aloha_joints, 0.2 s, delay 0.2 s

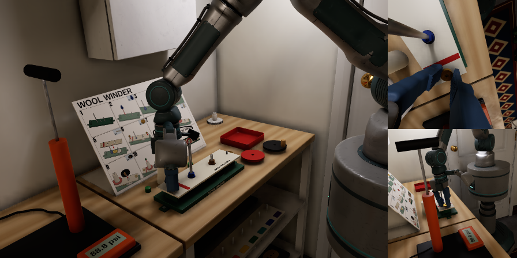R joints -41 42 97 10 42 -20, 447 398 62, -9 8 -99, -80 59 12, 23. Torso joints 150. Base. Camera -129 870 517, 66 -65 -37, -71 -70 -6
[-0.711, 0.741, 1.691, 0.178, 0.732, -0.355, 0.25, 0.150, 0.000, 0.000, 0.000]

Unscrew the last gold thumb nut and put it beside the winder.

[-0.730, 0.769, 1.633, 0.059, 0.843, -1.235, 0.10, 0.150, 0.000, 0.000, 0.000]
